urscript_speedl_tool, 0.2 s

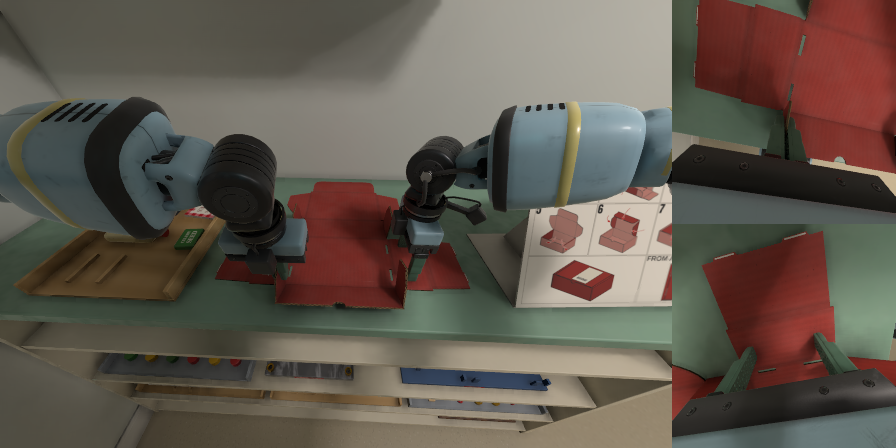R 148 365 318, -1 100 0, -4 0 -100, 80. L -98 327 253, 1 98 18, 100 0 -4, 2. Base. Camera 380, 0 65 76, 100 0 0

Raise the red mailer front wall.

speedl(in_tool([-0.002, 0.001, 0.000, 0.00, 0.00, 0.00]), a=5) # right
rq_move(70) # right
speedl(in_tool([0.046, 0.001, 0.006, -0.01, -0.90, 0.00]), a=5) # left
rq_move(255) # left
set_base([0.000, 0.000, 0.00])
